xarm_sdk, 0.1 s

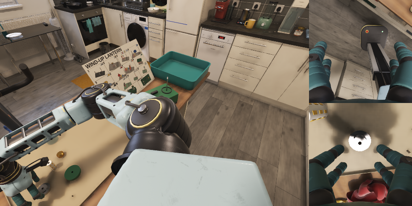R 508 -180 44, 5 6 -100, -76 65 0, 55, tips 19 -36 131, 19 35 131, -19 35 131, -19 -35 131. L 329 228 344, 0 0 -100, 0 -100 0, 112, tips 19 66 131, 19 -66 131, -19 -66 131, -19 66 131. Base. Head -83 44. Camera 64 -81 623, 9 -72 -69, -99 -12 0
right.set_servo_cartesian([507.9, -180.4, 44.4, 179.9, 4.7, -130.8])
right.set_gripper_position(417)
right.move_thumb(18.5, -35.6, 131.3)
right.move_index(18.6, 35.4, 131.0)
right.move_middle(-18.6, 35.1, 131.0)
right.move_ring(-18.6, -34.8, 131.0)
left.set_servo_cartesian([328.7, 227.6, 344.1, 180.0, 0.1, 0.0])
left.set_gripper_position(850)
left.move_thumb(18.6, 66.1, 131.0)
left.move_index(18.6, -66.1, 131.0)
left.move_middle(-18.6, -66.1, 131.0)
left.move_ring(-18.6, 66.1, 131.0)
base.move(0.0, 0.0, 0.0)
head.move(-83.1, 43.9)

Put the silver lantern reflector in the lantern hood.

right.set_servo_cartesian([507.3, -182.3, 44.9, 179.9, 4.7, -130.8])
right.set_gripper_position(414)
right.move_index(18.6, 35.8, 130.7)
right.move_middle(-18.6, 35.1, 130.9)
right.move_ring(-18.6, -34.6, 130.6)
left.set_servo_cartesian([328.6, 227.6, 344.2, 180.0, 0.0, 0.1])
head.move(-82.9, 43.9)
